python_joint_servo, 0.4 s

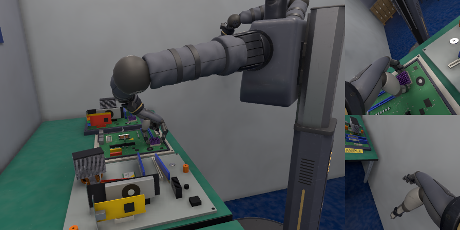R joints 4 126 1 122 101 -44 39, 461 -353 293, 0 0 -100, 100 0 0, 96, tips 15 -12 123, 21 106 124, 4 106 125, -13 107 122, -28 104 102. L joints 77 62 -98 100 119 -75 -100, 399 263 21, 0 0 -100, 61 79 0, 36, tips 15 -20 124, 23 -71 125, 6 -71 125, -10 -43 56, -22 -42 51. Torso joints 664. Base. Camera -203 921 388, 59 -76 -29, -80 -60 -3
right.servo_j([0.062, 2.206, 0.022, 2.129, 1.768, -0.771, 0.678])
right.gripper.move(0.096)
right.move_thumb(0.015, -0.012, 0.123)
right.move_index(0.021, 0.106, 0.124)
right.move_middle(0.004, 0.106, 0.125)
right.move_ring(-0.013, 0.107, 0.122)
right.move_little(-0.028, 0.104, 0.102)
left.servo_j([1.346, 1.086, -1.713, 1.743, 2.075, -1.304, -1.737])
left.gripper.move(0.036)
left.move_thumb(0.015, -0.020, 0.124)
left.move_index(0.023, -0.071, 0.125)
left.move_middle(0.006, -0.071, 0.125)
left.move_ring(-0.010, -0.043, 0.056)
left.move_little(-0.022, -0.042, 0.051)
torso.move(0.664)
base.move(0.000, 0.000, 0.000)

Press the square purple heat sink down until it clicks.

right.servo_j([0.062, 2.206, 0.021, 2.129, 1.767, -0.770, 0.679])
left.servo_j([1.345, 1.085, -1.713, 1.742, 2.075, -1.303, -1.738])
left.gripper.move(0.044)
left.move_thumb(0.015, -0.016, 0.124)
left.move_index(0.023, -0.076, 0.125)
left.move_middle(0.006, -0.076, 0.125)
left.move_ring(-0.010, -0.042, 0.061)
left.move_little(-0.022, -0.041, 0.054)
